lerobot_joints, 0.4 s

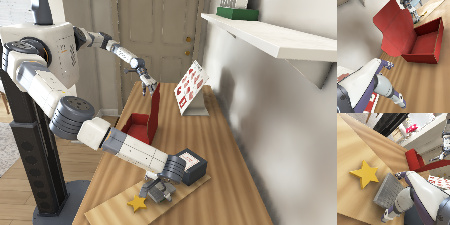R joints 70 42 -100 40 135 -83 -149, 566 -364 849, 20 17 -96, -65 76 0, 96, tips 14 -15 122, 23 119 118, 6 118 123, -10 40 60, -21 40 54. L joints 38 79 -62 116 84 -28 -21, 468 276 946, 15 -10 -98, -65 74 -17, 96, tips 15 12 122, 23 -106 124, 6 -107 126, -10 -40 66, -21 -39 60. Torso joints 776. Camera 574 -954 1485, 2 89 -46, 100 1 6
{"right_j1.pos": 70.0, "right_j2.pos": 41.8, "right_j3.pos": -100.4, "right_j4.pos": 40.3, "right_j5.pos": 135.1, "right_j6.pos": -83.0, "right_j7.pos": -148.7, "right_grip.pos": 100, "right_thumb_x.pos": 14.0, "right_thumb_y.pos": -15.3, "right_thumb_z.pos": 121.8, "right_index_x.pos": 23.1, "right_index_y.pos": 118.5, "right_index_z.pos": 118.4, "right_middle_x.pos": 6.1, "right_middle_y.pos": 118.0, "right_middle_z.pos": 123.2, "right_ring_x.pos": -9.8, "right_ring_y.pos": 40.4, "right_ring_z.pos": 59.9, "right_little_x.pos": -21.3, "right_little_y.pos": 39.7, "right_little_z.pos": 54.4, "left_j1.pos": 38.3, "left_j2.pos": 78.7, "left_j3.pos": -62.0, "left_j4.pos": 116.0, "left_j5.pos": 84.4, "left_j6.pos": -27.5, "left_j7.pos": -21.3, "left_grip.pos": 100, "left_thumb_x.pos": 15.1, "left_thumb_y.pos": 12.4, "left_thumb_z.pos": 122.5, "left_index_x.pos": 23.4, "left_index_y.pos": -106.3, "left_index_z.pos": 124.1, "left_middle_x.pos": 5.8, "left_middle_y.pos": -106.7, "left_middle_z.pos": 125.8, "left_ring_x.pos": -9.8, "left_ring_y.pos": -40.0, "left_ring_z.pos": 65.8, "left_little_x.pos": -21.4, "left_little_y.pos": -39.0, "left_little_z.pos": 60.1, "t1.pos": 776.5}

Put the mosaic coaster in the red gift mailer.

{"right_j1.pos": 71.0, "right_j2.pos": 40.5, "right_j3.pos": -101.1, "right_j4.pos": 39.1, "right_j5.pos": 134.1, "right_j6.pos": -84.8, "right_j7.pos": -146.5, "right_grip.pos": 100, "right_thumb_x.pos": 13.7, "right_thumb_y.pos": -16.0, "right_thumb_z.pos": 121.9, "right_index_x.pos": 22.6, "right_index_y.pos": 116.0, "right_index_z.pos": 119.4, "right_middle_x.pos": 4.6, "right_middle_y.pos": 118.0, "right_middle_z.pos": 123.2, "right_ring_x.pos": -9.9, "right_ring_y.pos": 40.4, "right_ring_z.pos": 60.1, "right_little_x.pos": -20.4, "right_little_y.pos": 40.0, "right_little_z.pos": 54.8, "left_j1.pos": 38.2, "left_j2.pos": 78.7, "left_j3.pos": -62.0, "left_j4.pos": 116.0, "left_j5.pos": 84.6, "left_j6.pos": -27.5, "left_j7.pos": -21.4, "left_grip.pos": 100, "left_thumb_x.pos": 15.0, "left_thumb_y.pos": 12.4, "left_thumb_z.pos": 122.5, "left_index_x.pos": 23.4, "left_index_y.pos": -106.3, "left_index_z.pos": 123.7, "left_middle_x.pos": 5.8, "left_middle_y.pos": -106.7, "left_middle_z.pos": 125.9, "left_ring_x.pos": -9.9, "left_ring_y.pos": -40.0, "left_ring_z.pos": 65.6, "left_little_x.pos": -21.1, "left_little_y.pos": -39.1, "left_little_z.pos": 59.3, "t1.pos": 776.5}
